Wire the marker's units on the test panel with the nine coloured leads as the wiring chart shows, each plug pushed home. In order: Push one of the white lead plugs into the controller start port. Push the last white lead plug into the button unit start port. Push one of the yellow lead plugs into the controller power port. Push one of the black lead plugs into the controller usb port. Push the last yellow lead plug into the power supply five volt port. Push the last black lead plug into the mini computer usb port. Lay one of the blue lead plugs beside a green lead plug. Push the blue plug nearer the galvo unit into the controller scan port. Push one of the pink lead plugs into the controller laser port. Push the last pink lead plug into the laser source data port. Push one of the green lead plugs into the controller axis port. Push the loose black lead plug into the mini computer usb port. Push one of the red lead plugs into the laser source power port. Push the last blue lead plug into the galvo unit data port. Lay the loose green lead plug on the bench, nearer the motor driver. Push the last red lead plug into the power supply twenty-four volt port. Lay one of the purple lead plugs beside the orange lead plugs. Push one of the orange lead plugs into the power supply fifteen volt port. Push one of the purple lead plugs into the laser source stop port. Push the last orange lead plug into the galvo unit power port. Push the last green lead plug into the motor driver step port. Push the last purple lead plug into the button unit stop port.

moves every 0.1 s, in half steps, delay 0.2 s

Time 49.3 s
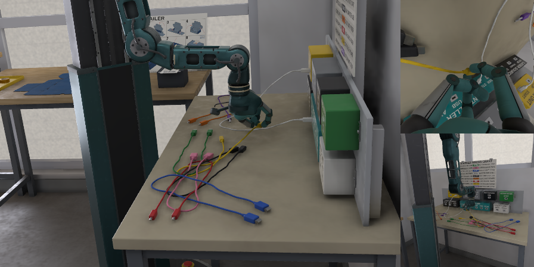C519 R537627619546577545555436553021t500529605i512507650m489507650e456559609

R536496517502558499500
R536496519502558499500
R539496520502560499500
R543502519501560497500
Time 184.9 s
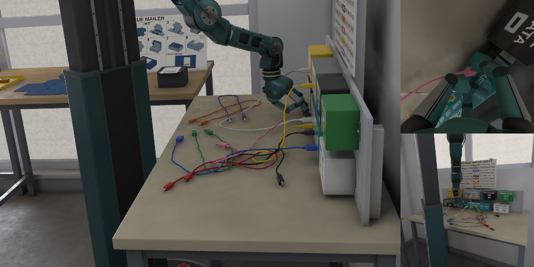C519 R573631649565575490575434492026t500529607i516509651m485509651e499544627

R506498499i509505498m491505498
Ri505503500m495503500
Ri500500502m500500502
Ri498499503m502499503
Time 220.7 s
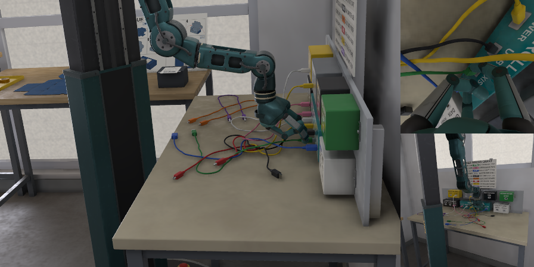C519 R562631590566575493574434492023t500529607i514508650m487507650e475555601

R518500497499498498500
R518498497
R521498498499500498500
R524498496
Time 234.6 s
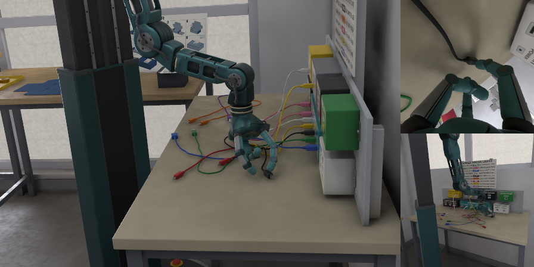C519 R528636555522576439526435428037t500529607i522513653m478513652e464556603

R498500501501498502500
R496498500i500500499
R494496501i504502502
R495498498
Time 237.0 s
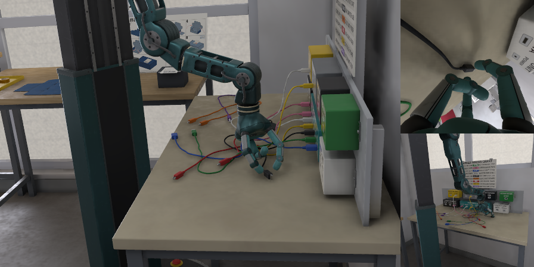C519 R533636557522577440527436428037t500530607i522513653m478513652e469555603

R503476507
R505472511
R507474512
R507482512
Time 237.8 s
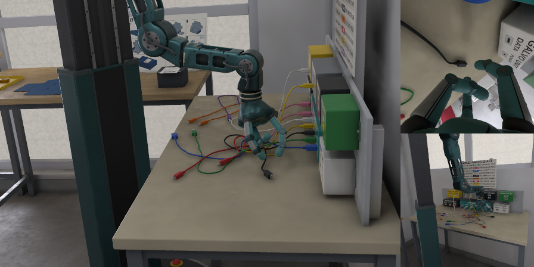C519 R535628561522577440527436428037t500530607i522513653m478513652e467555604

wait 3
R491504493
R479512487
R468520481
R465526478
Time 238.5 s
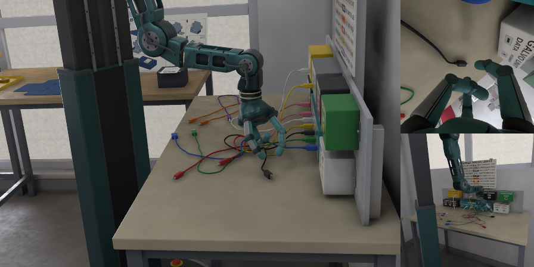C519 R534629560522577440527436428037t500530607i522513653m478513652e466556604

R473526483
R486524493
R497516497
R500510500
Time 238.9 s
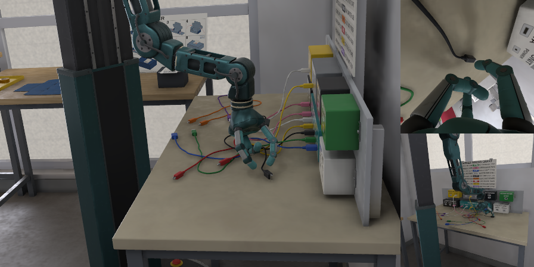C519 R528634556522577440527436428037t500530607i522513653m478513652e463556604

hold
R501504502
R503504501
R505502502500500500500i500500499
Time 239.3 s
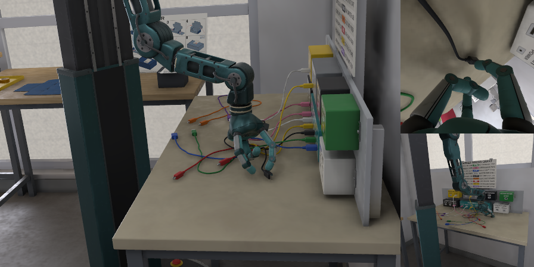C519 R527636556522577440527436428037t500530607i522513653m478513652e464556604

R508502503
R510504502
R510502502
R508502503i498499501
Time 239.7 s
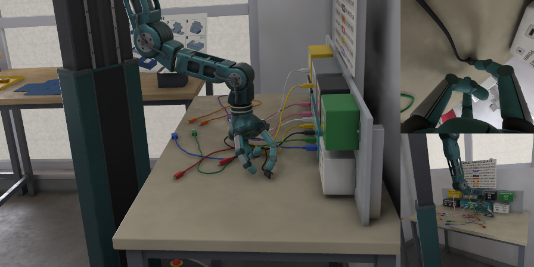C519 R529636556522576439526435428038t500530607i523513652m478513652e465556604

R508502503
R510502502i499500501
R508504503
R508504503
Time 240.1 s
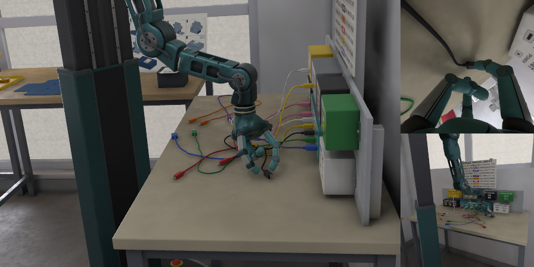C519 R530636557522576439526436428037t500530607i521512653m478513652e467555603

R508504503i501500500
R508504503
hold
hold
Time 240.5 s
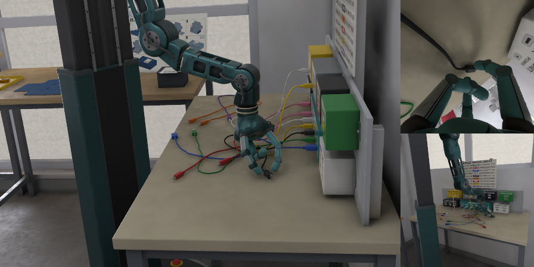C519 R532637558522577439527436428037t500530607i522513653m478513652e468555603

hold
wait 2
Ri512507500m490506501
Ri517510502m483510502
Ri521512503m479512503
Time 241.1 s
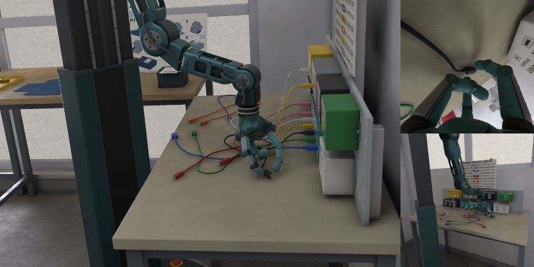C519 R532637558522577440526436428038t500530607i522513653m478513652e469555603

Ri522512501m479512501
Ri522513499m478513499
Ri522513497m478513497
Ri518510497m483510498
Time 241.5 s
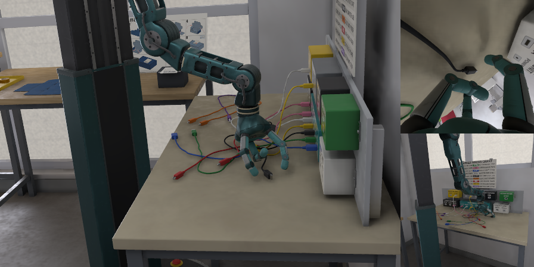C519 R532637558522577440526436428076t500530607i548527656m454527655e469555603

Ri513508497m488507498
Ri510506498m491505499
Ri509505498m492505498
Rt500499497i507504498m492505498
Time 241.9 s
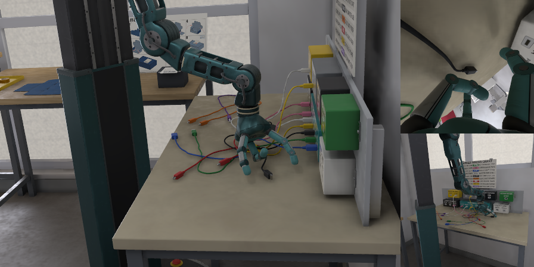C519 R532637558522577440526436428108t500530607i569540652m432539653e469555603

Rt500499496m493504498
R497500499i502501499
R487498499505500502500
R471496499510500504500
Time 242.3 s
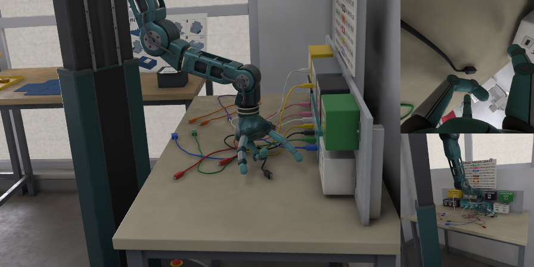C519 R532637558522577440526436428122t500529603i577545650m422545650e468555603

R454492498517500504500
R440490497520500507500
R432492499523498508500t500500501
R436496497523498508500
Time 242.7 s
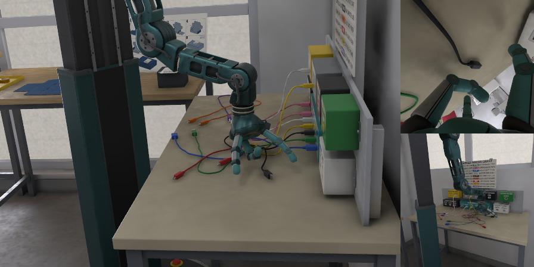C519 R525637558520582447528443423123t500529603i578545650m421545650e463556603

R454508498516500506500t500501502
R475518498
R490516498t500501502
R497510499501500502500t500500501
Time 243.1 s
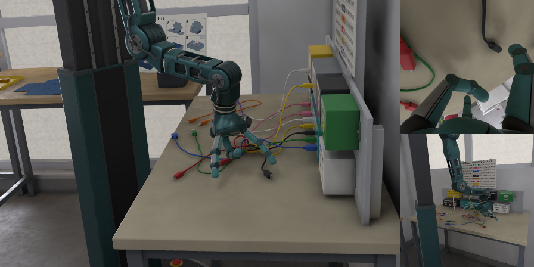C519 R513637558516590459531456416123t500529604i578545650m421545650e459557603

R500506500t500499498
R500504500t500499497
R502502499
R505500502
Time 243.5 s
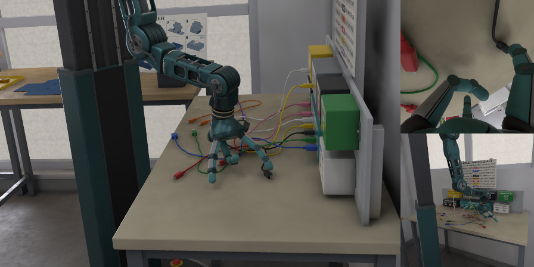C519 R513639557515590459532456416123t500529604i578545650m421545650e459556603

R508500503
R508500503
R510500502
R510500504t500500501
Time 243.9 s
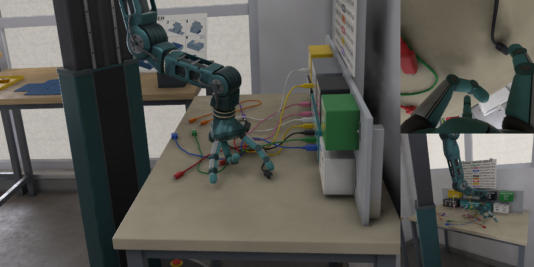C519 R514639558515590459532456416123t500529603i578545650m421545650e460556602

R510502504
R510502502t500500502
R510502502
R510502504t500501502
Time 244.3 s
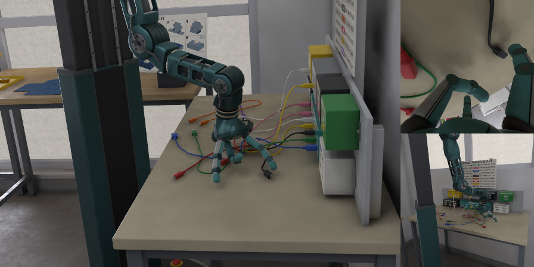C519 R516640559515590459532456416123t500529604i578545650m421545650e462556602

R509504505t500501500
R508504503t500500498
R507504501t500499497
R507504501
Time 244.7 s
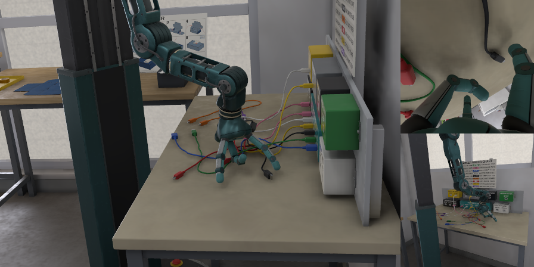C519 R518640559515590459532456416124t500529605i578545650m421545650e463556601

hold
hold
hold
Rt500500501
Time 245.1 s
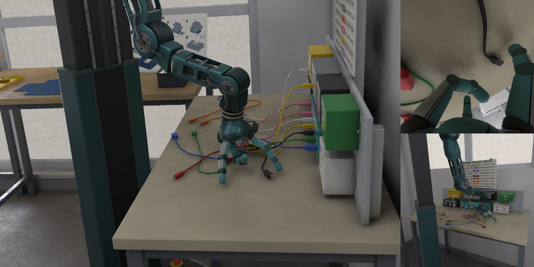C519 R519641560515590459532456416123t500528603i578545650m421545650e464555601

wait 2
R493492499t500501501
R485486495t500501502
R474484489500502500500
R467488488
R472498490t500499498
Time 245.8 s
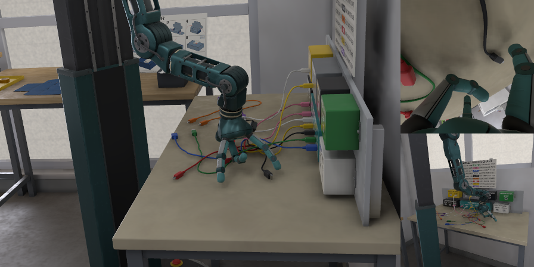C519 R517639559515590459532456416124t500529605i578545650m421545650e461556602

R482508494t500499497
R492510497
R499506498
R502502499
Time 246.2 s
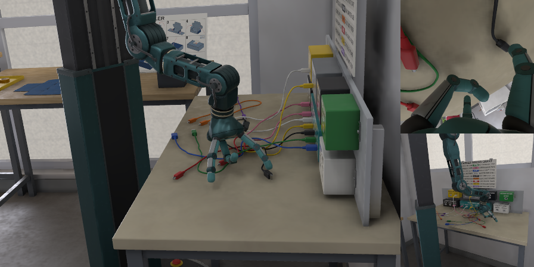C519 R512639557515590459531456416123t500529603i578545650m421545650e459556603

R500502500
Rt500500501
hold
Rt500500501
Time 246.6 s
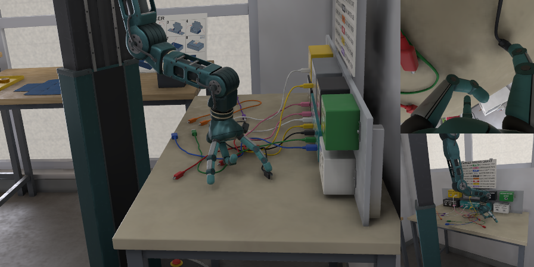C519 R512640557515590459531456416123t500529602i578545650m421545650e459556603

Rt500500501
Rt500501502
Rt500501502
Rt500500501i499500501
Rt500499498
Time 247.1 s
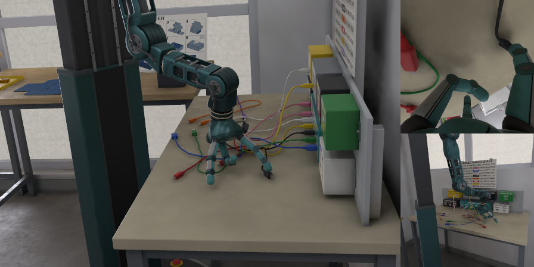C519 R512640557515590459531456416124t500529606i579545650m421545650e459556603

Rt500499497
R502502499i498499501
R504502500
R505502502i497499501
R507502501i498499500
R508502503t500500501
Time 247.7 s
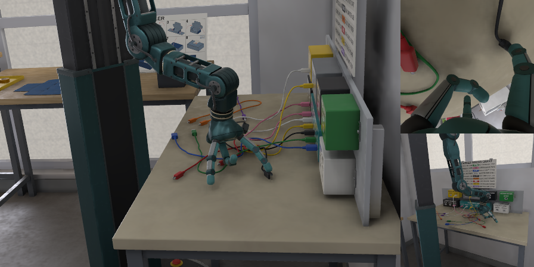C519 R512640557515590459531456416123t500528603i578545650m421545650e459556603

R508502503i499500499
R508502503i500500499
R510502502t500501501i501500500
R510502504t500501502i500500502
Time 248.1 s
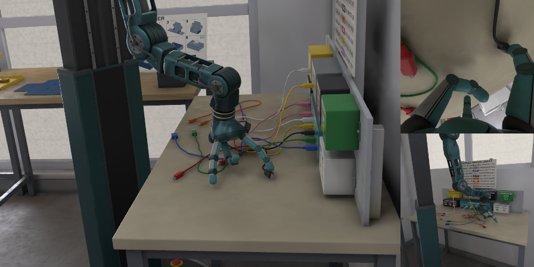C519 R514640558516590459531456416123t500529603i578545649m421545650e460556602

R510504502i496498504
R508504503i499499502
R508504503t500499498i499500500
R508504503t500499497i501501499
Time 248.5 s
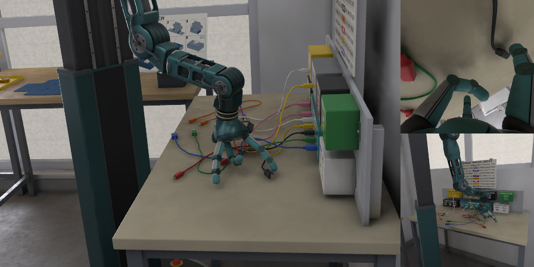C519 R516641558515590459531456416123t500529605i577545651m421545650e462556602

R507504501
hold
hold
R500500500
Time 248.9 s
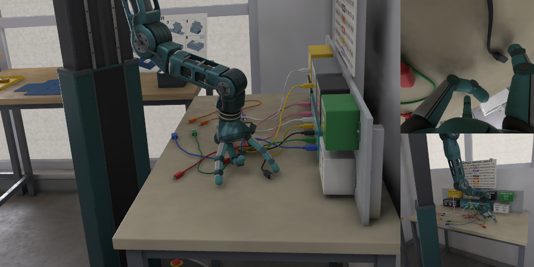C519 R517641559515590459531456416123t500529602i578545650m421545650e463556601

Rt500500501
hold
Rt500500501
Rt500500501
Rt500501502
R500498500t500501502
R502488499497498499500t500500501
R507474501t500499498
R527470502490500496500t500499497
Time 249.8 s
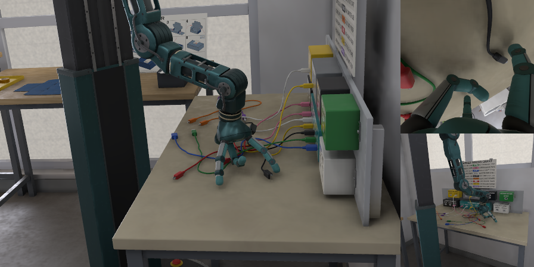C519 R517641559515590459531456416124t500529606i578545650m421545650e463556601

R548472501480500493500
R561474500475500491500
R561476500476500490500
R550482500482500493500
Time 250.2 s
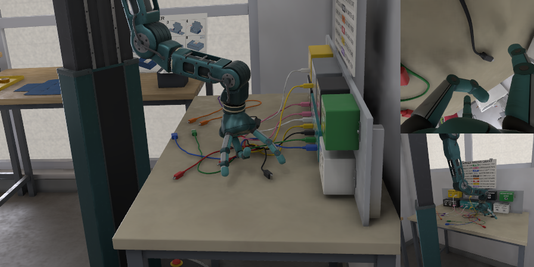C519 R523636559518586452530449420123t500528603i578545650m421545650e463556603

R535488500487500495500t500500501
R517494499492500497500
hold
Rt500501501
